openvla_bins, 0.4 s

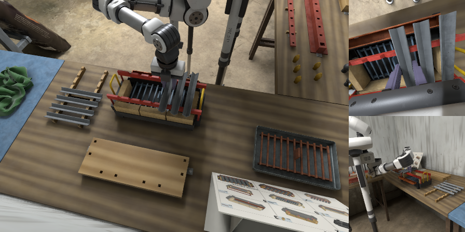R -20 -119 787, 2 47 88, 97 19 -12, 27. Base. Camera 770, -3 -48 -88

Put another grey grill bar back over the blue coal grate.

128 129 130 128 128 127 98 128 128 128
